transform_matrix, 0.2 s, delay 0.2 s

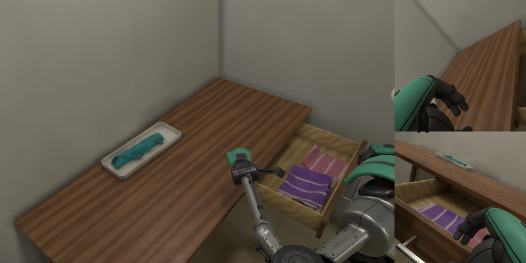R 248 -254 787, 12 44 -89, 84 43 34, 32, tips 15 23 124, 23 70 125, 6 70 125, -10 40 66, -21 39 59. L 471 242 938, 27 -21 -94, -72 61 -35, 22, tips 15 -28 124, 24 -65 125, 6 -66 125, -10 -40 66, -21 -39 59. Base. Camera -44 808 1708, 63 -47 -62, -62 -79 -4
right matrix: -0.535 0.836 0.125 0.248 0.783 0.435 0.444 -0.254 0.317 0.335 -0.887 0.787; gripper: 0.032; thumb: 0.015 0.023 0.124; index: 0.023 0.070 0.125; middle: 0.006 0.070 0.125; ring: -0.010 0.040 0.066; little: -0.021 0.039 0.059
left matrix: -0.643 -0.716 0.272 0.471 -0.766 0.606 -0.214 0.242 -0.012 -0.346 -0.938 0.938; gripper: 0.022; thumb: 0.015 -0.028 0.124; index: 0.024 -0.065 0.125; middle: 0.006 -0.066 0.125; ring: -0.010 -0.040 0.066; little: -0.021 -0.039 0.059
base: 0.000 0.000 0.000

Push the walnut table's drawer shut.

right matrix: -0.391 0.870 0.300 0.220 0.866 0.238 0.440 -0.247 0.311 0.432 -0.846 0.754; thumb: 0.015 0.024 0.124; index: 0.023 0.071 0.125; little: -0.021 0.040 0.058
left matrix: -0.643 -0.716 0.273 0.471 -0.766 0.606 -0.214 0.243 -0.012 -0.346 -0.938 0.938; gripper: 0.023; thumb: 0.015 -0.028 0.125; index: 0.024 -0.066 0.126; little: -0.021 -0.040 0.059
